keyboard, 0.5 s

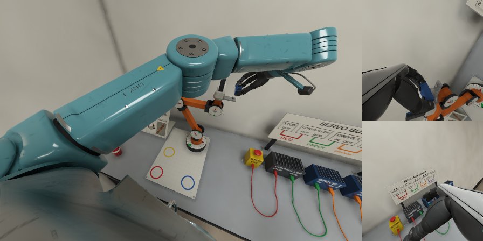R 442 413 -2, -20 49 85, 97 -4 26, 96, tips 15 -12 123, 21 106 124, 4 106 125. L 236 247 431, -54 82 19, -34 -1 -94, 45, tips 14 -16 125, 21 -76 126, 4 -76 125. Base. Head 32 44. Camera 735, 0 70 71, 100 0 0

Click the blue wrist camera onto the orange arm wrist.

L> d5 f2 w16 x15
